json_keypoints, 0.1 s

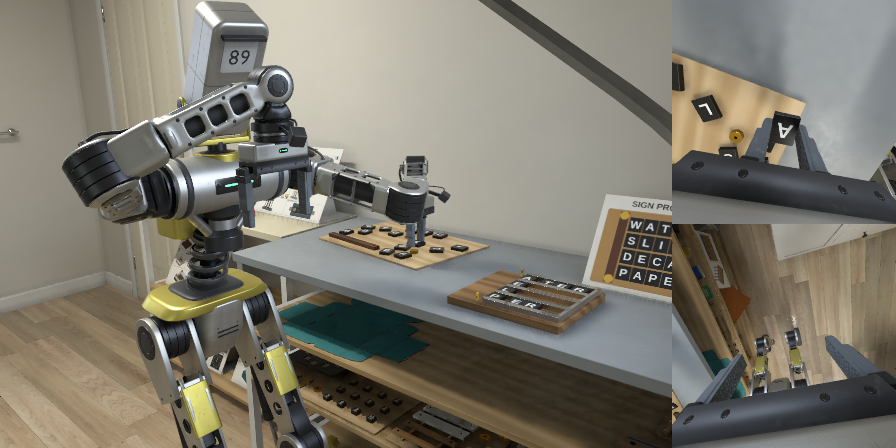R 385 -120 307, 0 0 -100, 0 -100 0, 110. L 177 537 75, 0 0 -100, 0 -100 0, 33. Base. Camera 1125 -717 519, -69 68 -24, 71 70 -4
{"right": {"points": [385.4, -119.9, 426.9, 385.5, -54.8, 307.0, 385.4, -184.8, 306.9]}, "left": {"points": [177.2, 536.7, 195.1, 177.1, 510.8, 75.0, 177.1, 563.7, 75.3]}, "base": [0.0, 0.0, 0.000]}

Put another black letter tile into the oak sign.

{"right": {"points": [385.5, -120.1, 426.9, 385.6, -55.0, 306.9, 385.4, -185.0, 306.9]}, "left": {"points": [205.8, 527.3, 203.7, 202.3, 506.6, 83.6, 209.3, 549.0, 83.8]}, "base": [0.1, -0.1, 0.000]}
